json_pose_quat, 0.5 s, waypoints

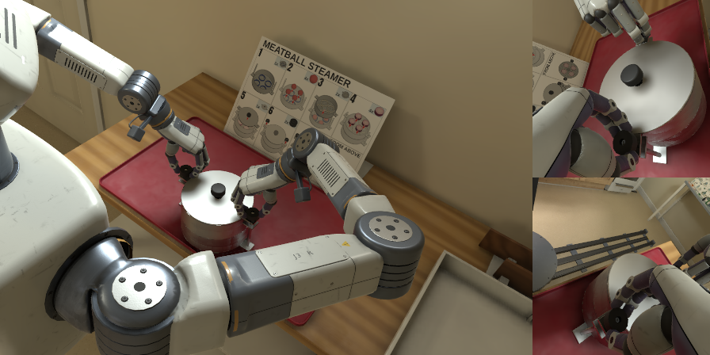R 504 -100 133, 0 0 -100, -51 86 0, 21, tips 14 29 124, 24 66 125, 6 64 124, -10 43 56, -22 42 51. L 503 100 131, 0 1 -100, -52 86 1, 21, tips 16 -29 124, 24 -64 125, 6 -65 125, -10 -42 56, -22 -41 51. Base. Camera -104 -451 952, 62 34 -71, 58 -80 12
{"right": {"position": [0.504, -0.100, 0.133], "rotation": [0.001, -0.264, 0.965, -0.002], "gripper": 0.021, "thumb": [0.014, 0.029, 0.124], "index": [0.024, 0.066, 0.125], "middle": [0.006, 0.064, 0.124], "ring": [-0.010, 0.043, 0.056], "little": [-0.022, 0.042, 0.051]}, "left": {"position": [0.503, 0.100, 0.131], "rotation": [0.001, 0.268, -0.963, -0.006], "gripper": 0.021, "thumb": [0.016, -0.029, 0.124], "index": [0.024, -0.064, 0.125], "middle": [0.006, -0.065, 0.125], "ring": [-0.010, -0.042, 0.056], "little": [-0.022, -0.041, 0.051]}, "base": [0.000, 0.000, 0.000]}

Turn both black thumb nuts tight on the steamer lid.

{"right": {"position": [0.503, -0.100, 0.133], "rotation": [0.004, 0.004, 1.000, 0.001], "gripper": 0.006, "thumb": [0.017, 0.043, 0.120], "index": [0.022, 0.058, 0.123], "middle": [0.006, 0.059, 0.121], "ring": [-0.010, 0.043, 0.055]}, "left": {"position": [0.504, 0.099, 0.131], "rotation": [0.004, -0.005, -1.000, 0.000], "gripper": 0.006, "thumb": [0.016, -0.044, 0.119], "index": [0.023, -0.058, 0.123], "middle": [0.006, -0.059, 0.122], "ring": [-0.011, -0.042, 0.056], "little": [-0.021, -0.042, 0.051]}}
